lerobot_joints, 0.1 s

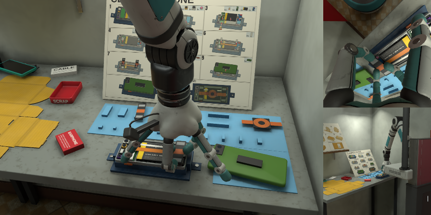R joints 12 30 119 -3 30 -18, 502 -102 37, 0 -2 -100, 99 13 -1, 33, tips 0 -23 132, 104 -33 137, 16 18 133, -17 20 133, -107 -35 134. Torso joints 689. Base. Camera 81 -281 485, 74 37 -57, 42 -91 -4
{"j1.pos": 12.4, "j2.pos": 30.5, "j3.pos": 119.0, "j4.pos": -2.6, "j5.pos": 30.4, "j6.pos": -17.7, "grip.pos": 21, "thumb_x.pos": 0.0, "thumb_y.pos": -23.4, "thumb_z.pos": 131.9, "index_x.pos": 103.6, "index_y.pos": -33.4, "index_z.pos": 136.7, "middle_x.pos": 15.8, "middle_y.pos": 17.7, "middle_z.pos": 132.7, "ring_x.pos": -16.8, "ring_y.pos": 20.2, "ring_z.pos": 132.5, "little_x.pos": -107.4, "little_y.pos": -35.0, "little_z.pos": 134.1, "t1.pos": 688.9, "forward.pos": 0.0, "left.pos": 0.0, "turn_left.pos": 0.0}

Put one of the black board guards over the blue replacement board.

{"j1.pos": 12.8, "j2.pos": 31.0, "j3.pos": 119.1, "j4.pos": -1.1, "j5.pos": 29.4, "j6.pos": -19.5, "grip.pos": 19, "thumb_x.pos": 0.0, "thumb_y.pos": -24.0, "thumb_z.pos": 131.4, "index_x.pos": 103.5, "index_y.pos": -33.3, "index_z.pos": 136.8, "middle_x.pos": 12.7, "middle_y.pos": 17.1, "middle_z.pos": 131.4, "ring_x.pos": -14.1, "ring_y.pos": 20.0, "ring_z.pos": 131.8, "little_x.pos": -107.5, "little_y.pos": -35.1, "little_z.pos": 134.3, "t1.pos": 688.9, "forward.pos": -0.1, "left.pos": 0.0, "turn_left.pos": 0.0}
